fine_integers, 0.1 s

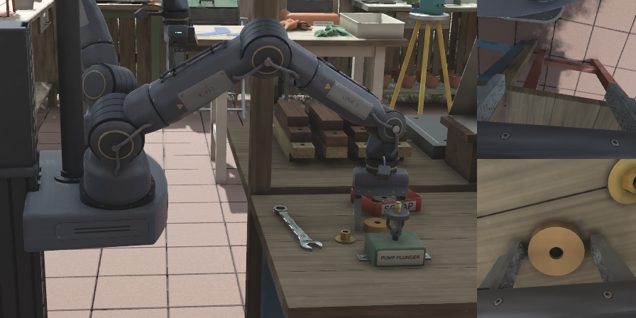R 603 -264 14, 0 0 -100, -97 24 0, 73. L 227 192 264, 0 0 -100, 0 100 0, 110. Base. Camera -8 -1729 629, 20 94 -29, 98 -20 2
60291,-26361,1419,-19322,24710,-23,7315,22739,19151,26443,3,-31398,-8,11000,0,0,0

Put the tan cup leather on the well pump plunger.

60297,-26312,1437,-19322,24709,-22,7015,22728,19156,26446,3,-31406,-13,11000,-8,1,0
